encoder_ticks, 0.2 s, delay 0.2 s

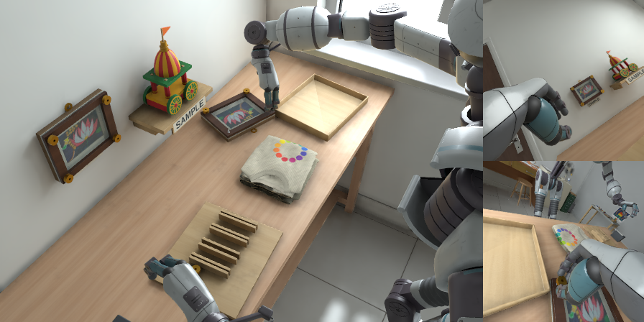R joints 95 42 -88 54 118 -94 -121, 752 -371 65, 0 0 -100, -65 76 0, 16, tips 22 39 153, 33 77 154, 9 74 154. L joints 122 113 -129 129 -81 -20 150, 534 472 247, 75 -15 -64, -63 13 -77, 24, tips 21 -35 153, 30 -80 155, 6 -80 155. Torso joints 489. Base. Camera 115 820 1112, 38 -60 -71, -85 -53 -1
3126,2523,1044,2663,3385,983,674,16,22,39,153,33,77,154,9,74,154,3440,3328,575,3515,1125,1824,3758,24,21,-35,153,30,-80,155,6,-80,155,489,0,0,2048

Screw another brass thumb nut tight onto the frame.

3121,2520,1046,2658,3382,987,670,1,23,50,150,32,71,152,9,70,152,3440,3329,575,3515,1125,1824,3758,24,21,-35,153,30,-80,154,6,-80,155,489,0,0,2048
